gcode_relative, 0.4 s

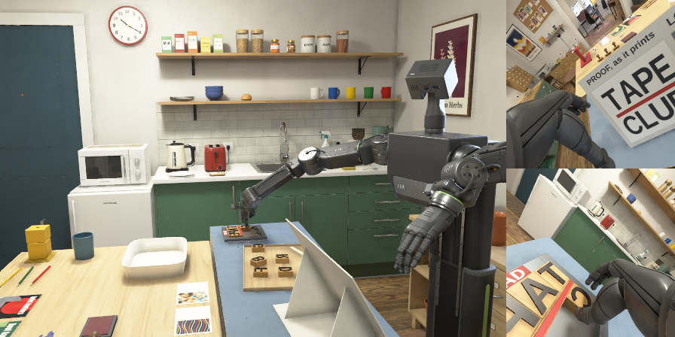R 455 -684 48, -6 -21 -98, -25 -94 22, 38, tips 13 14 104, 20 64 105, 5 64 105, -9 34 54, -18 33 49. L 512 415 271, 0 0 -100, -100 0 0, 81, tips 13 10 103, 18 -89 104, 3 -90 105, -11 -90 102, -24 -88 86. Base. Camera 1148 1046 610, -39 -91 -16, -92 39 -1

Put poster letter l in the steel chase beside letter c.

T1 G91 G1 X-0.2 Y0.5 Z38.8 A2.3 B-0.5 C0.0 S38.2
T1 M100 (ring) 0.1 -0.1 0.9
T1 M100 (little) -0.6 0.0 1.7
